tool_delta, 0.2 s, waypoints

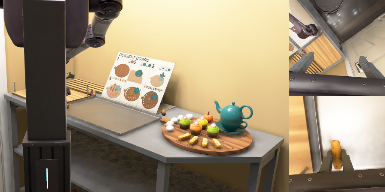R -399 641 1868, 15 97 19, 78 0 -63, 20. L -613 73 1821, 0 100 0, -99 0 -16, 110. Base. Camera 665, 2 29 96, 100 -5 0

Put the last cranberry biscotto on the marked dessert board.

R500500501500500500495 L500500500500500500500 B500500500
